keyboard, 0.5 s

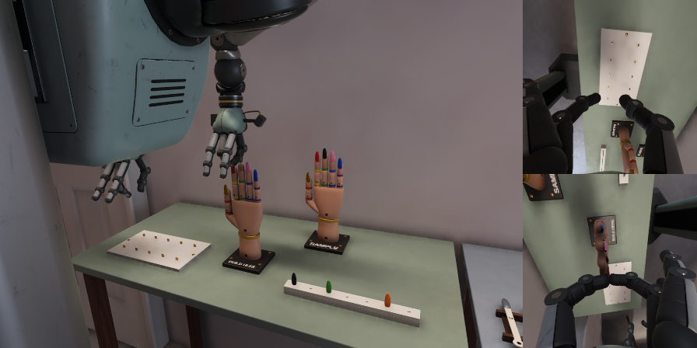R -84 208 813, -4 100 -9, -44 -10 -89, 0, tips 0 -9 128, 23 78 145, 0 6 130, -23 80 144. L -361 270 854, 0 100 0, 43 0 90, 27, tips 0 23 145, 23 -101 131, 0 -21 147, -23 -100 131. Base. Camera 473, -1 27 96, 100 5 0

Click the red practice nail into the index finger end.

R> f4 middle 0 -1 -1 ring 0 -2 1 L> s1 x1
